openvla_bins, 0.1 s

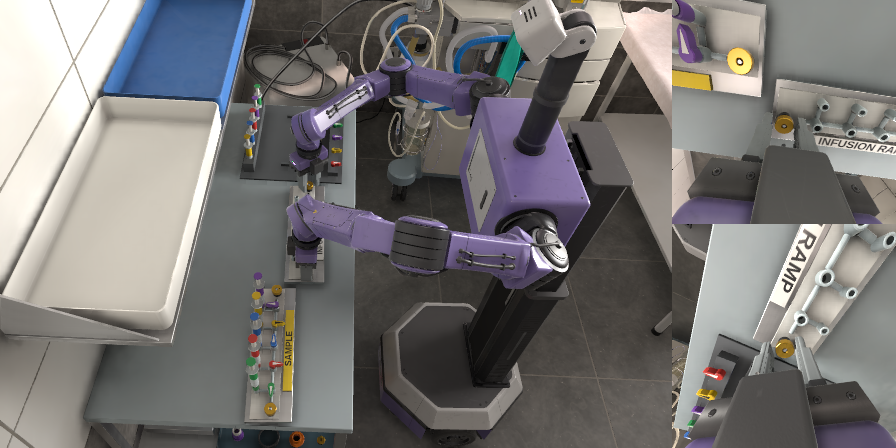R -77 -115 1530, -4 63 77, -79 45 -41, 33. L -72 113 1345, -4 63 78, 2 -78 63, 33. Camera 1159, 4 -63 -78

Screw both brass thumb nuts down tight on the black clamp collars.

128 128 129 130 102 95 89 128 128 129 130 101 95 89
